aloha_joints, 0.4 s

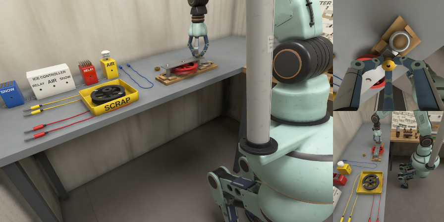R joints -2 14 98 0 56 161, 466 17 887, -1 1 -100, -94 -35 0, 25, tips 0 -21 146, 18 10 146, -18 10 145. Torso joints 135. Base. Camera -373 559 1180, 78 -32 -53, -42 -90 -8
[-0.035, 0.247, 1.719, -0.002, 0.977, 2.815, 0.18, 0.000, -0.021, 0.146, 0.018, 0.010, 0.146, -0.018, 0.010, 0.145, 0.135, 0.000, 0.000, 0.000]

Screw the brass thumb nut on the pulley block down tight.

[-0.035, 0.245, 1.719, -0.003, 0.982, 2.911, 0.25, 0.000, -0.026, 0.146, 0.023, 0.013, 0.146, -0.023, 0.014, 0.146, 0.135, 0.000, 0.000, 0.000]
